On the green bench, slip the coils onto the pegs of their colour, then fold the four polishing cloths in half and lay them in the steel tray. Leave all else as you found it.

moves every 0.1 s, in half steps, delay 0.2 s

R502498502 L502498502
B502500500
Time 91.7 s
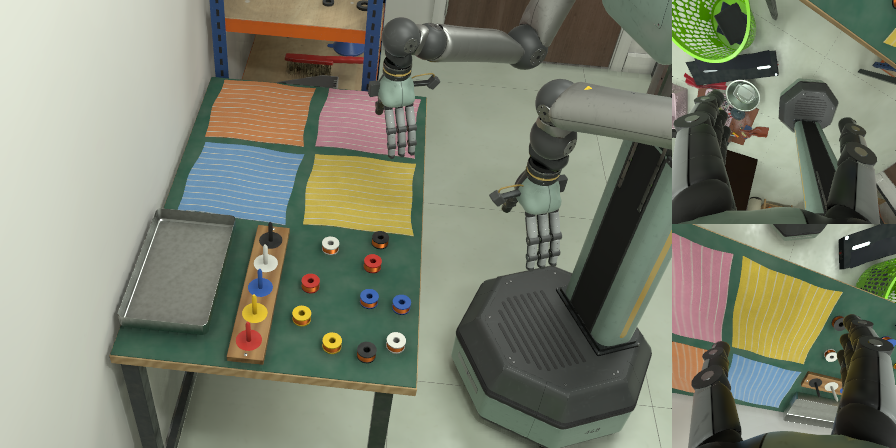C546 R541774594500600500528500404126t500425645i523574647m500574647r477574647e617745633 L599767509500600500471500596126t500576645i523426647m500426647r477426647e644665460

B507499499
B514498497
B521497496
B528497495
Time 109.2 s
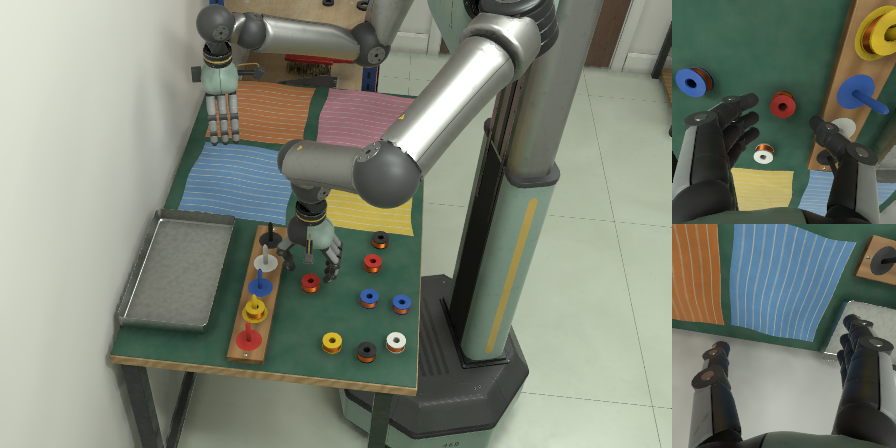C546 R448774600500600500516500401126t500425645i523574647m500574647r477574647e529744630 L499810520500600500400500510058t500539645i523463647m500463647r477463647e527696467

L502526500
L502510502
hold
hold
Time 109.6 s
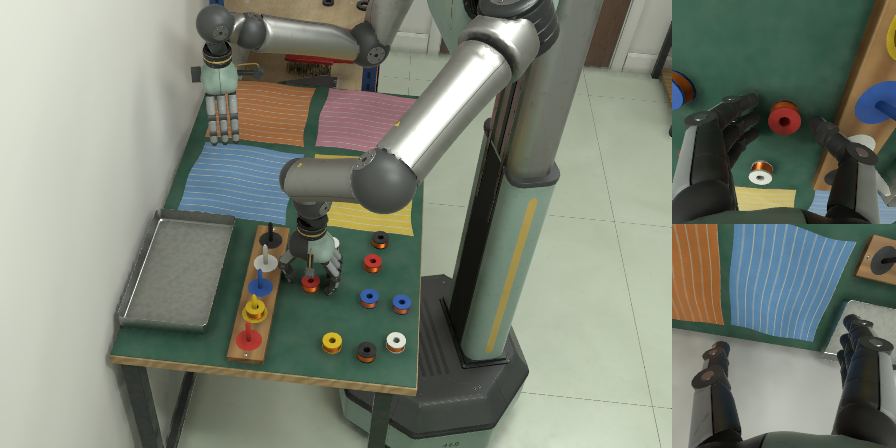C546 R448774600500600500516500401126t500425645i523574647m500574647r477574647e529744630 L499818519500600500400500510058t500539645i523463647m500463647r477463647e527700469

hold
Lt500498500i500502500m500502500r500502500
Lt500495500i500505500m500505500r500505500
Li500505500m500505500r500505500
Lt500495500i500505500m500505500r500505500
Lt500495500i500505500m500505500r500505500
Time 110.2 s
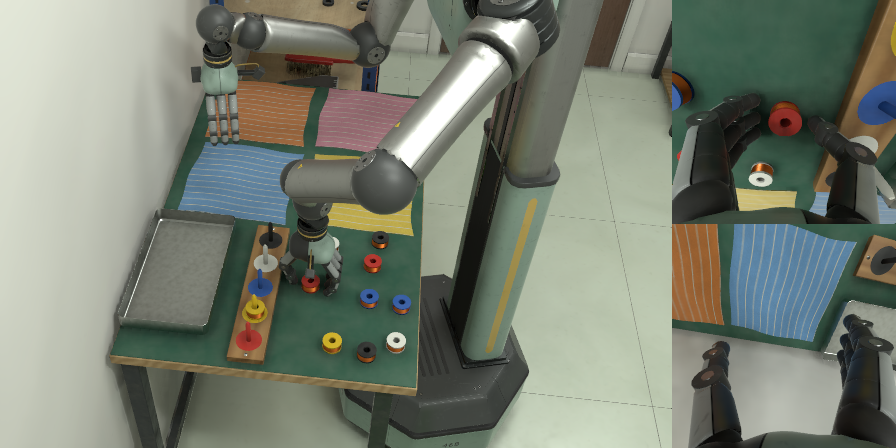C546 R448774600500600500516500401126t500425645i523574647m500574647r477574647e529744630 L499818520500600500400500510053t500537645i523466647m500466647r477465647e527700469

Lt500495500i500505500m500506500r500505500
Lt500495500i500506500m500506500r500505500
Lt500495500i500506500m500506500r500505500
Lt500495500i500506500m500506500r500505500
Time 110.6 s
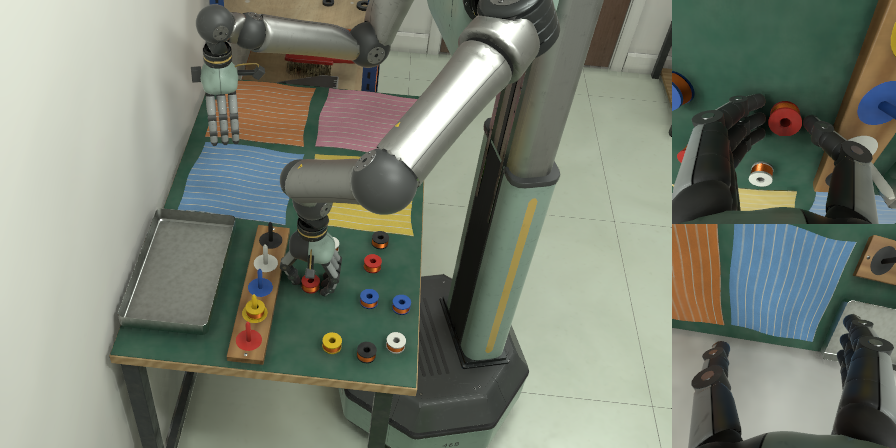C546 R448774600500600500516500401126t500425645i523574647m500574647r477574647e529744630 L499818520500600500400500510041t500531645i523472647m500473647r477472647e527700469

Lt500495500i500506500m500506500r500505500
Lt500498500i500506500m500502500r500505500
Lt500500499i500506500r500505500
Li500506500m500501499r500505500
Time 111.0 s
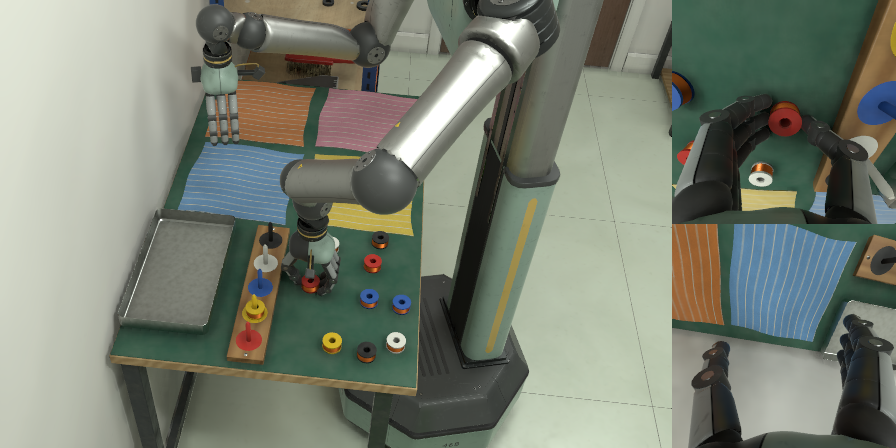C546 R448774600500600500516500401126t500425645i523574647m500574647r477574647e529744630 L499818520500600500400500510033t500528645i523478647m500476647r477477647e527700469

Li500506500m500501499r500505500
Li500506500r500505500
Lt500500501i500506500r500505500
Li500506500r500506500
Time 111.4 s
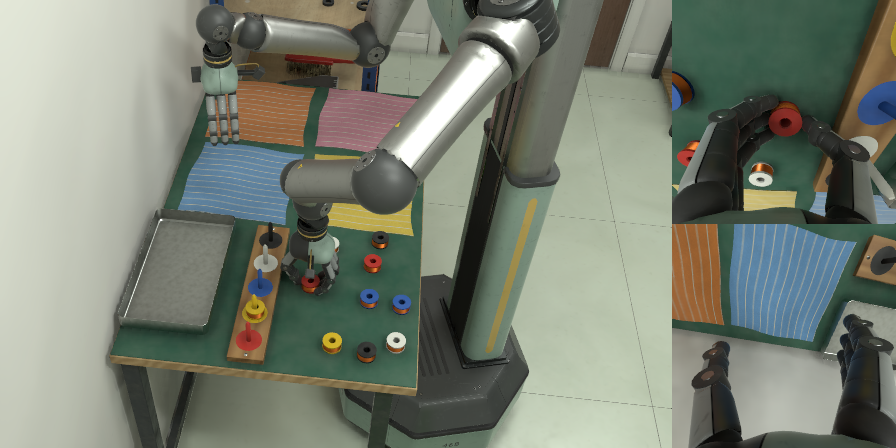C546 R448774600500600500516500401126t500425645i523574647m500574647r477574647e529744630 L499818520500600500400500510035t500529644i523486647m500476647r477483647e527700469

Li500506500r500506500
Li500501499r500506500
Lr500506500
Lt500500499r500506499
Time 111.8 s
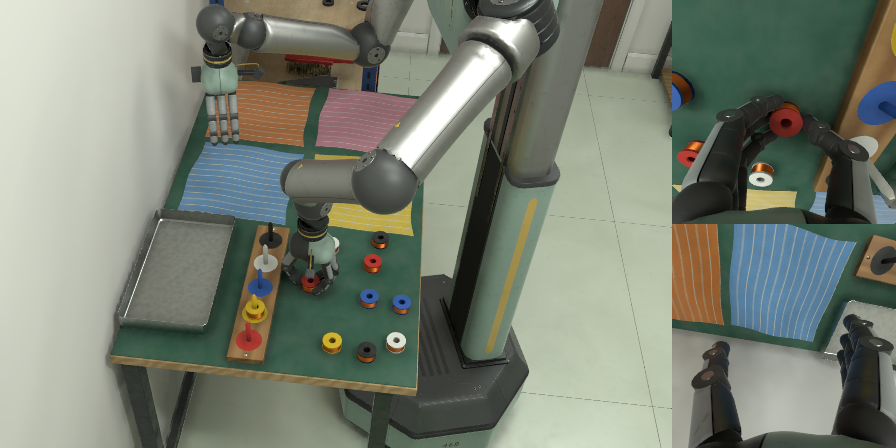C546 R448774600500600500516500401126t500425645i523574647m500574647r477574647e529744630 L499818520500600500400500510035t500529646i523491647m500476647r477490647e527700469

Lt500496499i500503500m500502500r500502499
Lt500491498i500506499m500504499r500503498
Lt500489497i500506498m500505499r500503498
hold
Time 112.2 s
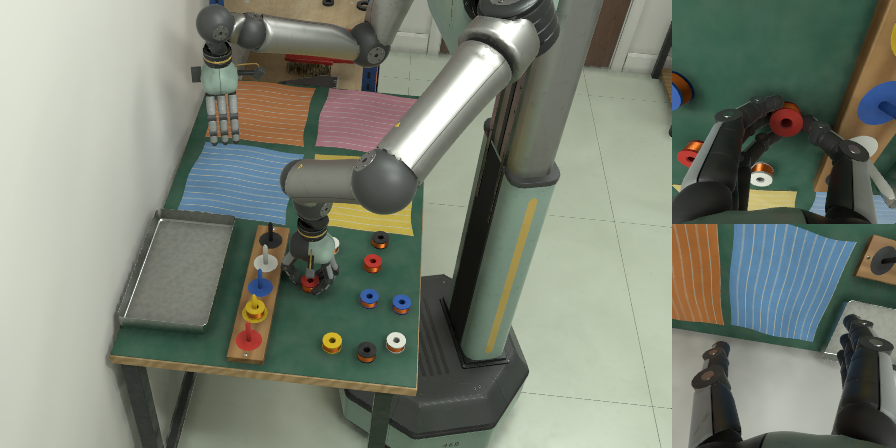C546 R448774600500600500516500401126t500425645i523574647m500574647r477574647e529744630 L499818520500600500400500510034t500529645i523491647m500477647r477493647e527700469

Lm500506498r500504498
Lt500491498
hold
hold
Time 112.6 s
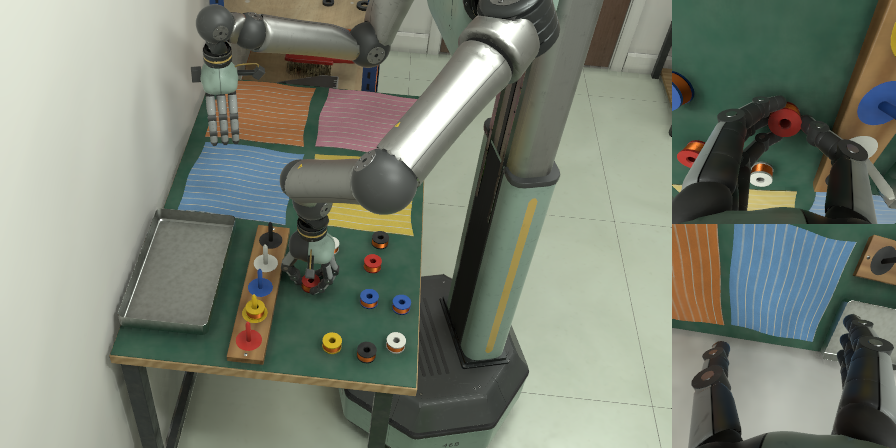C546 R448774600500600500516500401126t500425645i523574647m500574647r477574647e529744630 L499818520500600500400500510032t500526645i523493646m500477646r477494646e527700469

L502488500
L502476500
L500460502
L500444500e493468488
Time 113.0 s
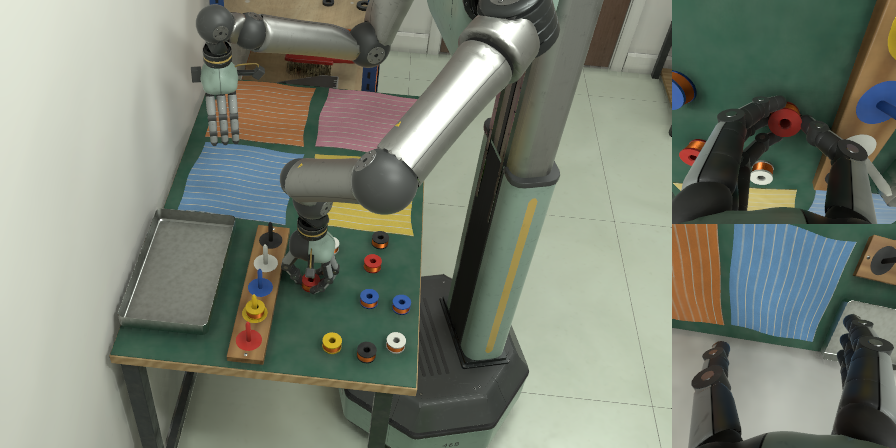C546 R448774600500600500516500401126t500425645i523574647m500574647r477574647e529744630 L499816520500600500400500510032t500526645i523493646m500477646r477494646e527698468

L496430494
L489424485i500504499m500507498
L474440464t500489497
L458464447t500488496i500505498m500508498r500505498
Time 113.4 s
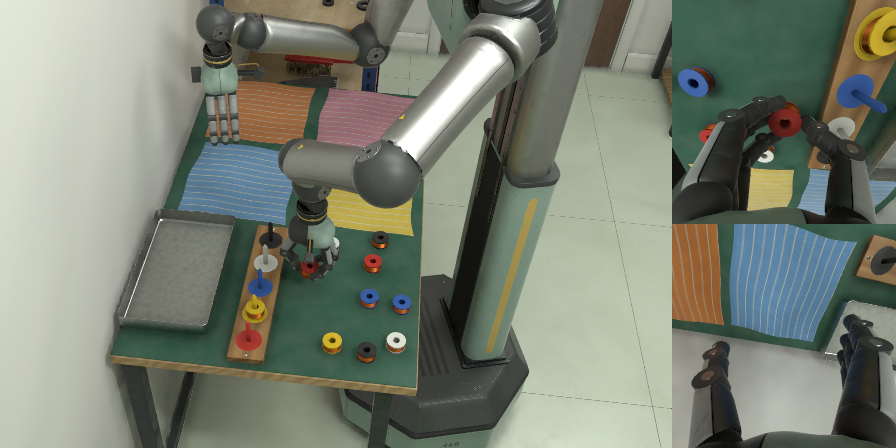C546 R448774600500600500516500401126t500425645i523574647m500574647r477574647e529745630 L497802518500600500400500510031t500526645i523493646m500477646r477494646e528690463

L450484435t500487496i500506498m500509498
L447496431
L448502433
L449502431
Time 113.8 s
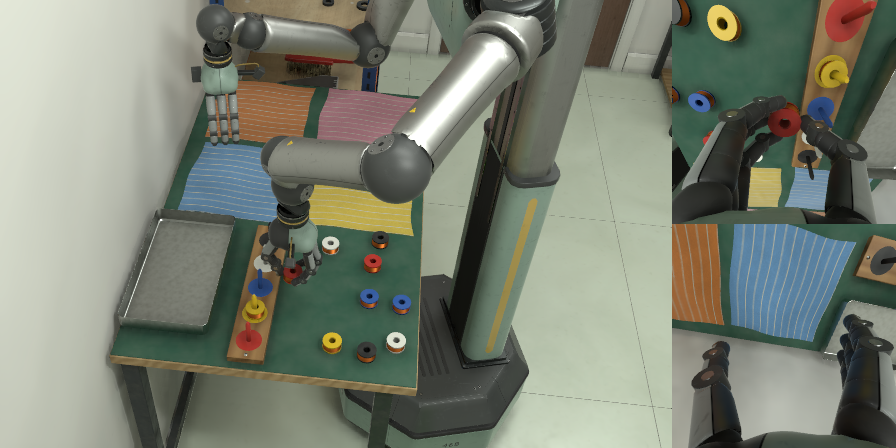C546 R448774600500600500516500401126t500425645i523574647m500574647r477574647e529745630 L487797504500600500400500510031t500526645i523494646m500477647r477494646e530685460

L452500433
L452500437
L458500447t500492498i500503499m500507498r500503499
L467498458
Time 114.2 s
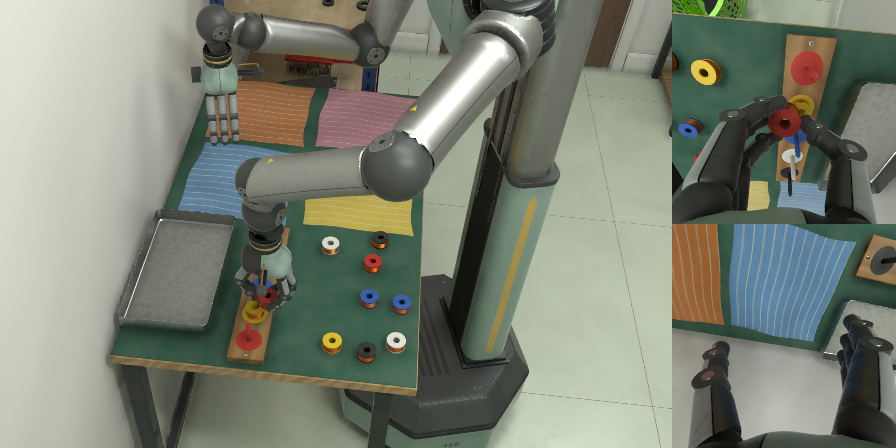C546 R448774600500600500516500401126t500425645i523574647m500574647r477574647e529745630 L475798489500600500400500510031t500526645i523494646m500477647r477494646e529684460

L478498471
L487498483
L495498492t500490497i500504498m500508498
Lt500489497r500504499
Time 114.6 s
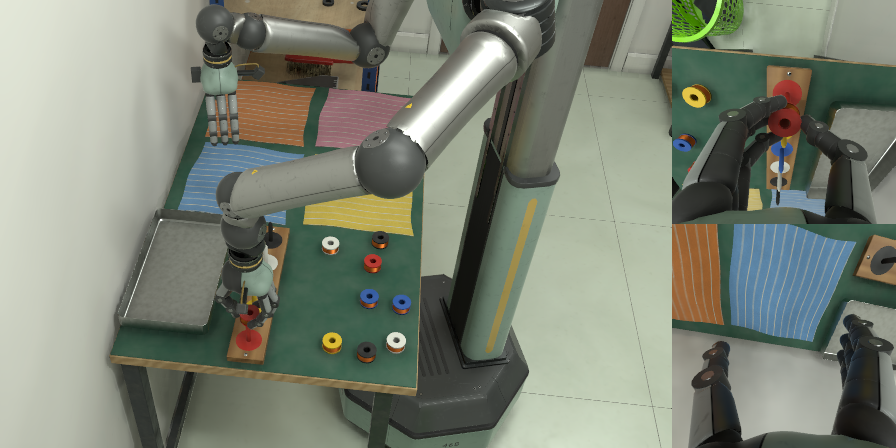C546 R448774600500600500516500401126t500425645i523574647m500574647r477574647e529745630 L470799481500600500400500510031t500526645i523494646m500477647r477494646e527684461

Lt500488496i500505497m500509497r500505498
Li500505498
hold
L500504504r500504498
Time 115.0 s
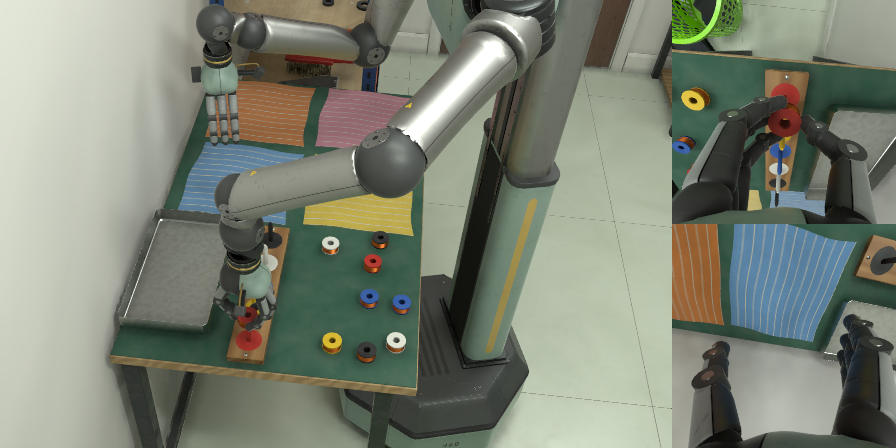C546 R448774600500600500516500401126t500425645i523574647m500574647r477574647e529745630 L469799481500600500400500510031t500526645i523494646m500477646r477494646e527684461

L500514506
L500522506
L502528502e483514517
L502532502
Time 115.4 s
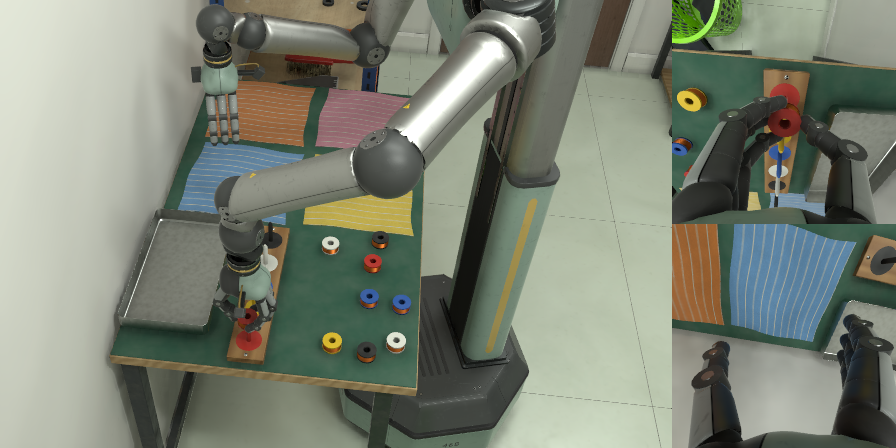C546 R448774600500600500516500401126t500425645i523574647m500574647r477574647e529745630 L469802481500600500400500510031t500526644i523494646m500477646r477494646e526686463

L502530502
L502530502
L502530502
L502526502
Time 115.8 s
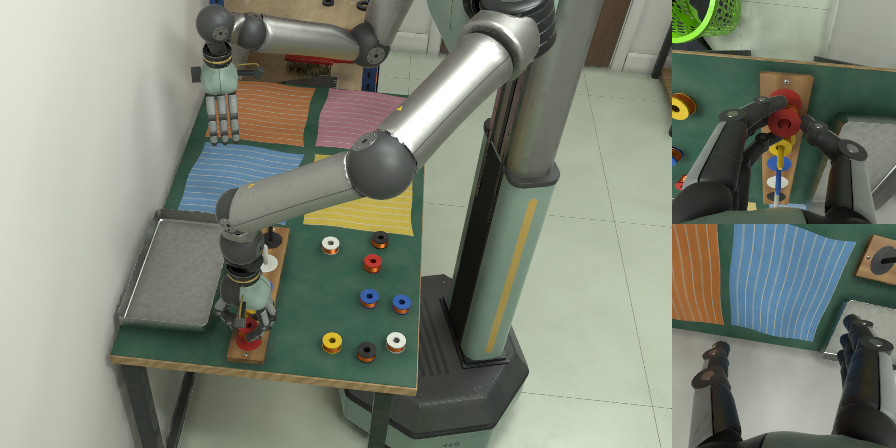C546 R448774600500600500516500401126t500425645i523574647m500574647r477574647e529745630 L469809481500600500400500510031t500526644i523494646m500477646r477494646e524689466

L502520502
L502510502
hold
hold
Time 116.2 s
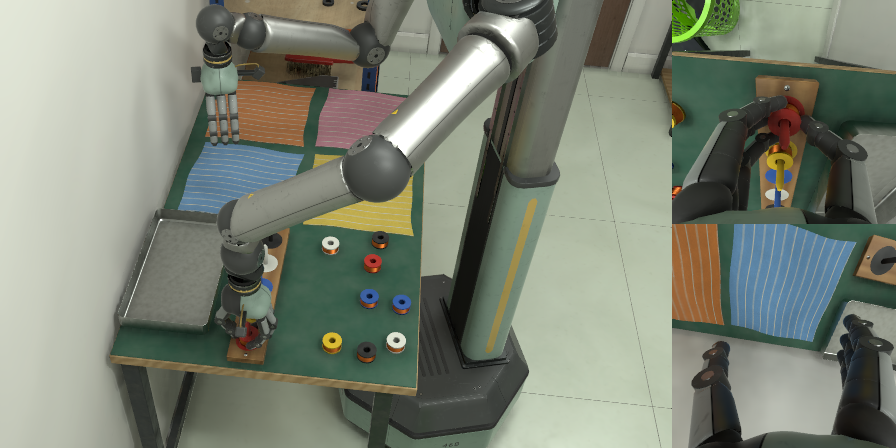C546 R448774600500600500516500401126t500425645i523574647m500574647r477574647e529745630 L469814481500600500400500510031t500526644i523494646m500477646r477494646e524692468

Lt500494499i500502499m500505499r500502500
Lt500501500i500501500m500501500r500501500
Li500499500m500499500r500499500
hold
Lt500500499i500498500m500499500r500498500
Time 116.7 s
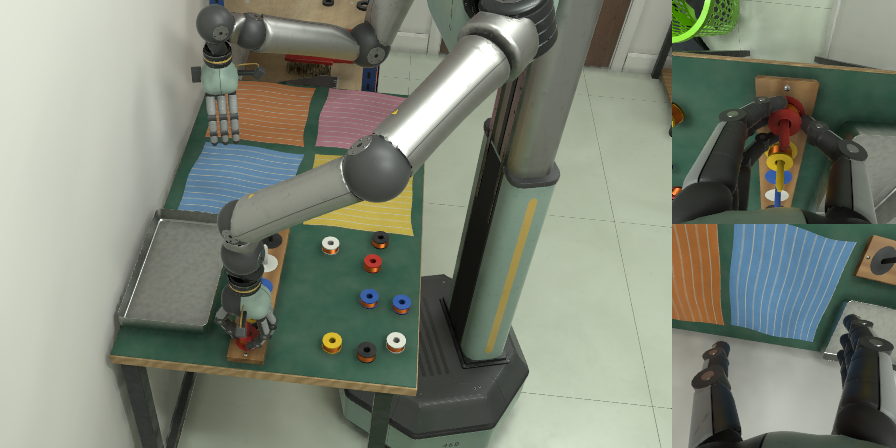C546 R448774600500600500516500401126t500425645i523574647m500574647r477574647e529745630 L469814481500600500400500510034t500528645i523494646m500476646r477493646e524692468

Lt500501500i500498500m500499500r500498500
Lt500505500i500494500m500495500r500494500
Lt500509500i500485500m500490500r500484500
Lt500511500i500477500m500489500r500480500
Lt500512500i500470499m500489500r500470499
Lt500510500i500480500m500492500r500481500
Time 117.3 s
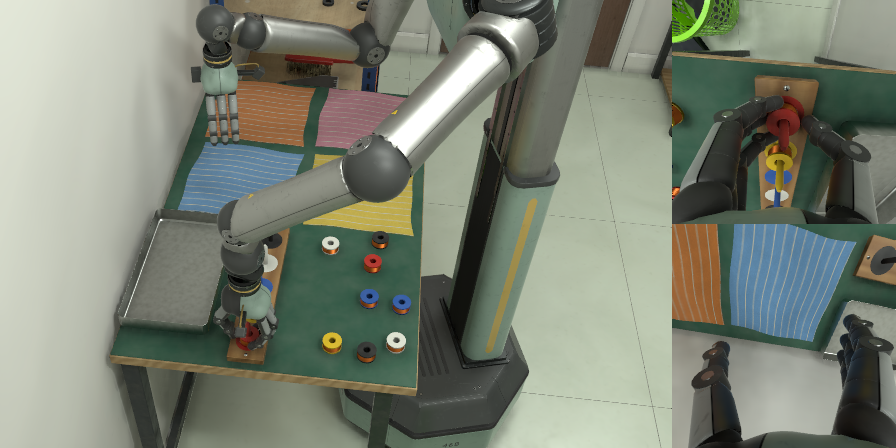C546 R448774600500600500516500401126t500425645i523574647m500574647r477574647e529745630 L469814481500600500400500510046t500533645i523484646m500469647r477484646e524692468

Lt500506500i500491500m500496500r500490500
Lt500502500m500499500r500499501
Lt500499500m500501500
Lt500498500m500502500
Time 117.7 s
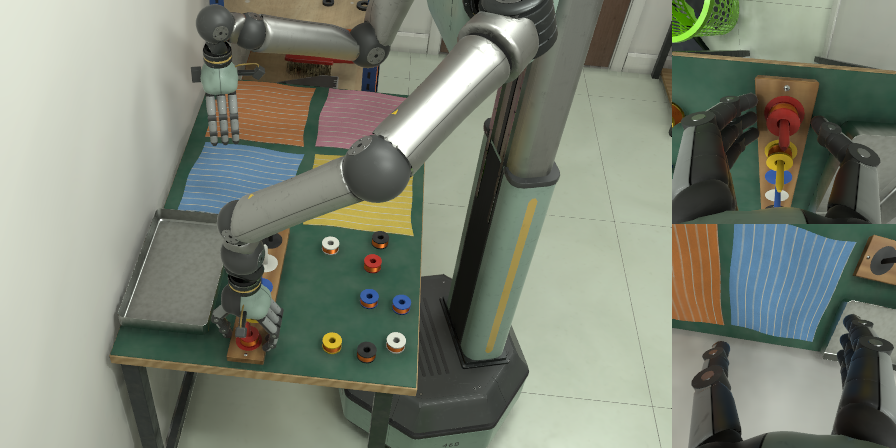C546 R448774600500600500516500401126t500425645i523574647m500574647r477574647e529745630 L469814481500600500400500510064t500543645i523462646m500461647r477462647e524693468

Lt500497500
Lt500497500m500502500
Lt500497500
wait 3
L502486502
L502474502
L502456502
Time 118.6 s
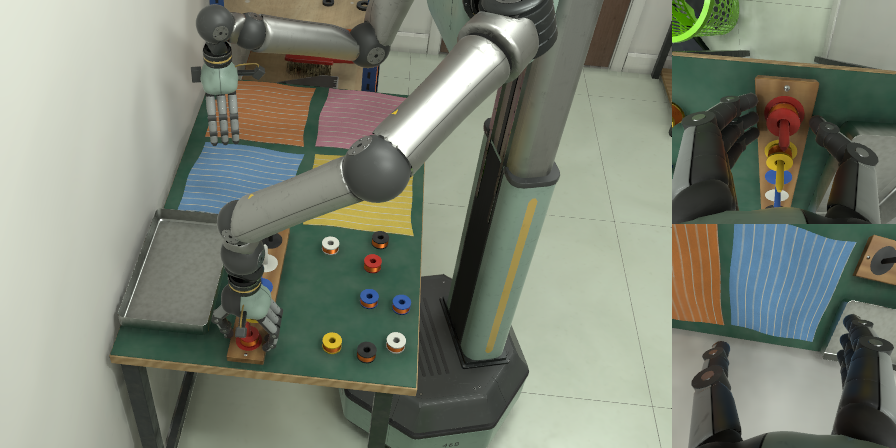C546 R448774600500600500516500401126t500425645i523574647m500574647r477574647e529745630 L469814481500600500400500510058t500539645i523462646m500463647r477463647e524692467

L504442502
L512430503
L528428502
L556450502500506500500
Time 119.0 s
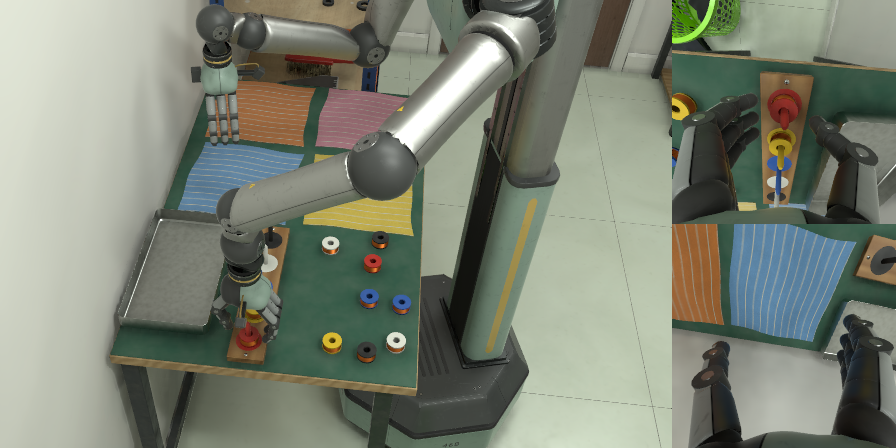C546 R448774600500600500516500401126t500425645i523574647m500574647r477574647e529745630 L470804481500600500400500510058t500539645i523462646m500463647r477463647e527685462

L582480503500514500500
L594498504500516498500
L592504504500514498500
L592506504500512500500e554494472
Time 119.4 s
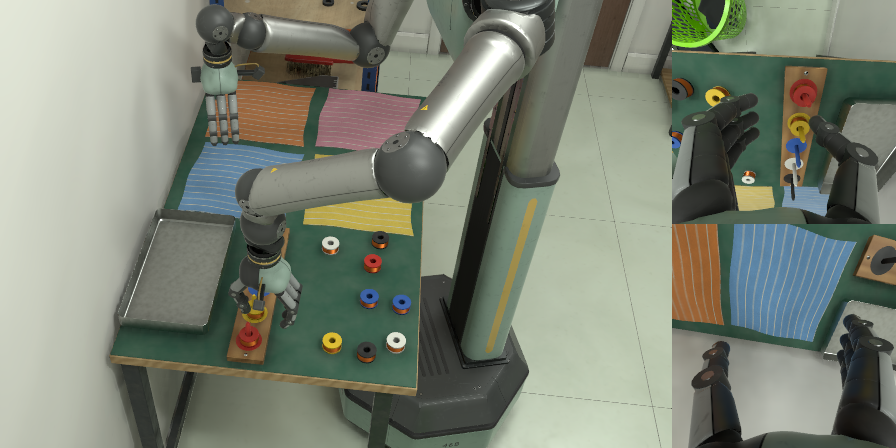C546 R448774600500600500516500401126t500425645i523574647m500574647r477574647e529745630 L483795481500600500401500516058t500539645i523462646m500463647r477463647e539680453

L592506504500512500500e554490474
L592504504500512500500
L592504504500512500500
L592504504500512500500
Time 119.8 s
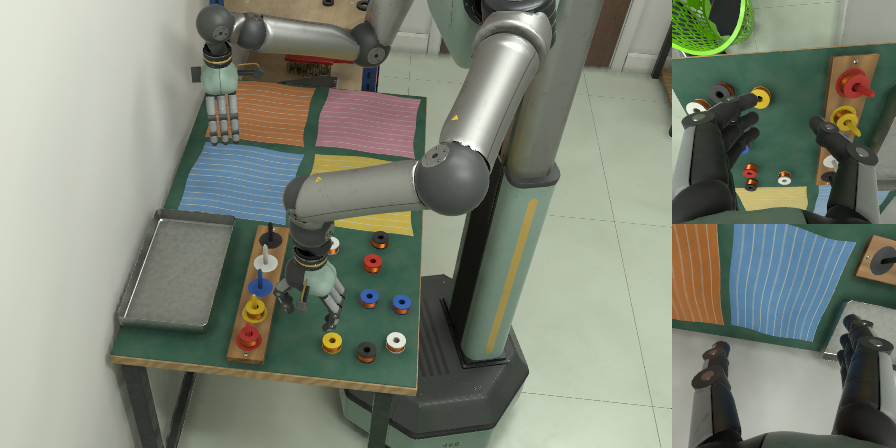C546 R448774600500600500516500401126t500425645i523574647m500574647r477574647e529744630 L501797482500600499403500525058t500539645i523462646m500463647r477463647e549679448

L594506504500512500500
L592506504500512500500
L590508504500514500500
L582520505502512500500
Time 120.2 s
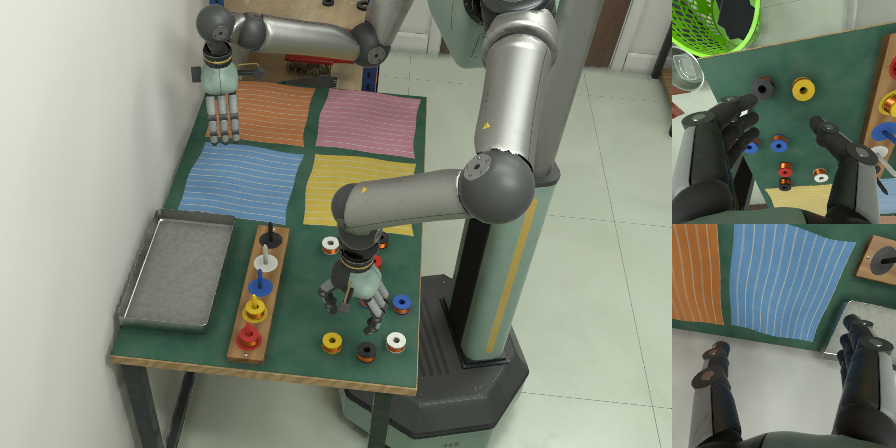C546 R448774600500600500516500401126t500425645i523574647m500574647r477574647e529744630 L524799482500600499406500535058t500539645i523462646m500463647r477463647e567678443

L568532504502510500500
L546546503
L524552500500502500500
L512552501
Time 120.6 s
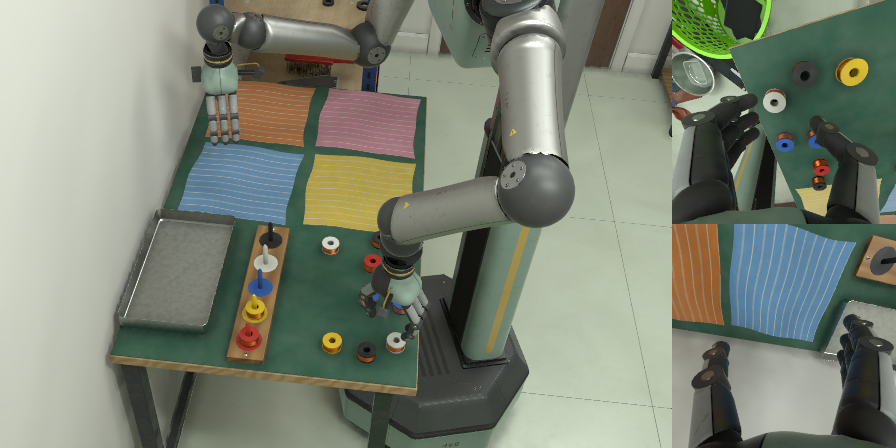C546 R448774600500600500516500401126t500425645i523574647m500574647r477574647e529744630 L539803483500600500409500542058t500539645i523462646m500463647r477463647e574678442

L502548504
L502536504
L502522502
L502510500
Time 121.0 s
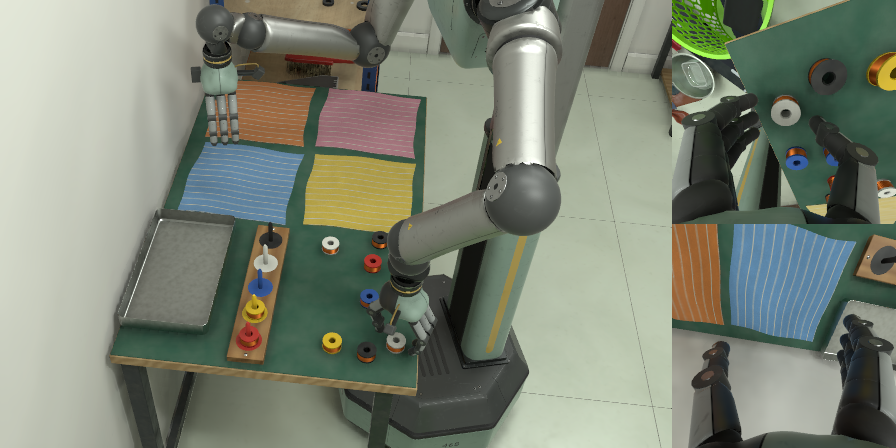C546 R448774600500600500516500401126t500425645i523574647m500574647r477574647e528744630 L542816483500600500410500543058t500539645i523462646m500463647r477463647e569685444

hold
hold
hold
Lt500497500i500503500m500504500r500504500
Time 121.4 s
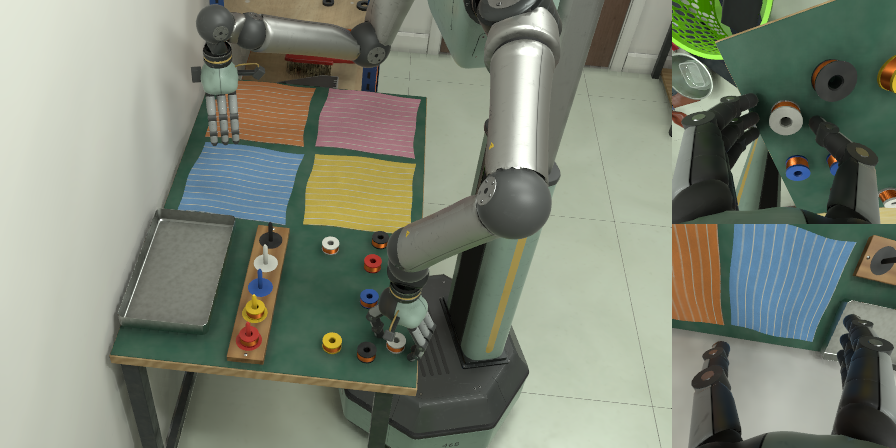C546 R448774600500600500516500401126t500425645i523574647m500574647r477574647e529744630 L542818482500600500410500543058t500539645i523462646m500463647r477463647e569685444

Lt500495500i500505500m500505500r500505500
Lm500505500r500505500
Lt500495500i500505500m500505500r500505500
Lt500495500i500505500m500505500r500505500
Lt500495500m500505500r500505500
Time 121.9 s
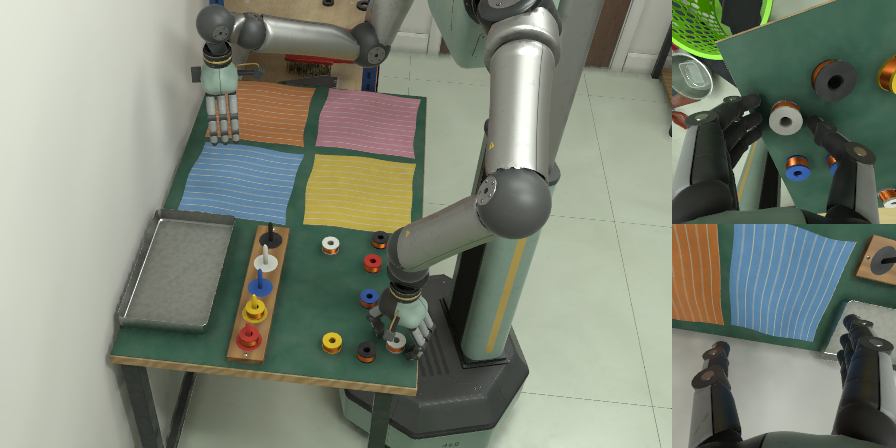C546 R448774600500600500516500401126t500425645i523574647m500574647r477574647e529744630 L542818482500600500410500543050t500535645i523466646m500467647r477467647e569685444

Lt500495500i500504500m500505500r500505500
Lt500495500i500504500m500505500r500506500
Lt500495500i500504500m500505500r500506500
Lt500495500i500504500m500505500r500506500
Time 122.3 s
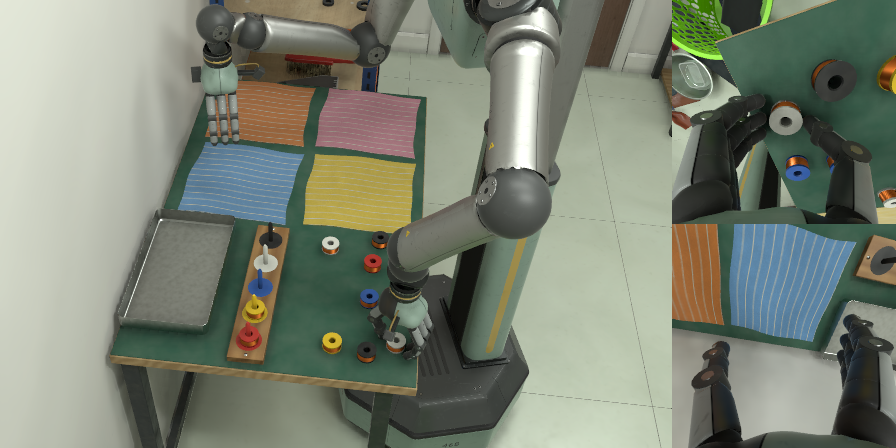C546 R448774600500600500516500401126t500425645i523574647m500574647r477574647e529744630 L542818482500600500410500543039t500530645i523471646m500473647r477473647e569685444

Lt500501500i500504500m500505500r500506500
Li500504501m500501500r500506500
Li500504501r500506500
Li500505500r500506500
